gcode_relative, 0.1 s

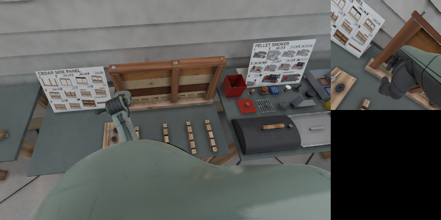R 618 0 905, 4 -1 -100, 95 -30 4, 12, tips 22 34 129, 23 78 131, 8 52 89, -13 49 79. Base. Head -24 60. Camera 91 -27 1688, 46 -20 -87, -40 -92 0

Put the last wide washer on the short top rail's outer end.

G91 G1 X1.9 Y17.6 Z-16.4 A0.0 B0.0 C0.0 S11.8
